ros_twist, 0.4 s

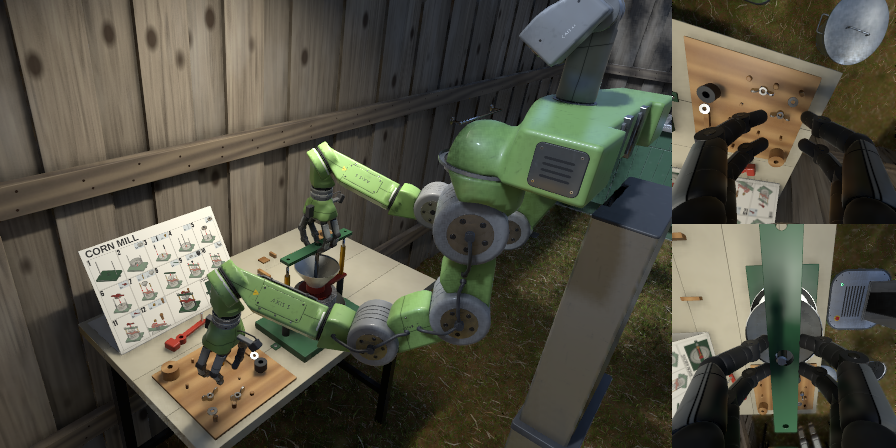R 582 -1 272, 0 0 -100, -100 -1 0, 27, tips 18 -21 146, 18 22 146, -18 22 146, -18 -21 146. L 502 395 132, 13 3 -99, -26 97 -1, 36, tips 18 26 146, 18 -26 146, -18 -26 147, -18 26 146. Base. Camera -178 856 932, 56 -69 -46, -75 -66 7

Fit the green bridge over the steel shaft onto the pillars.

right_twist: {linear: {x: -0.001, y: 0.001, z: -0.012}, angular: {x: 0.00, y: 0.00, z: 0.00}}
right_gripper: {position: 0.012}
right_thumb: {thumb_x: 0.000, thumb_y: 0.000, thumb_z: 0.000}
right_index: {index_x: 0.000, index_y: 0.000, index_z: 0.000}
right_middle: {middle_x: 0.000, middle_y: 0.000, middle_z: 0.000}
right_ring: {ring_x: 0.000, ring_y: 0.000, ring_z: 0.000}
left_twist: {linear: {x: 0.000, y: 0.000, z: 0.000}, angular: {x: 0.00, y: 0.00, z: 0.00}}
left_gripper: {position: 0.036}
left_thumb: {thumb_x: 0.000, thumb_y: 0.000, thumb_z: 0.000}
left_index: {index_x: 0.000, index_y: 0.000, index_z: 0.000}
left_middle: {middle_x: 0.000, middle_y: 0.000, middle_z: 0.000}
left_ring: {ring_x: 0.000, ring_y: 0.000, ring_z: 0.000}
cmd_vel: {linear: {x: 0.000, y: 0.000}, angular: {z: 0.000}}
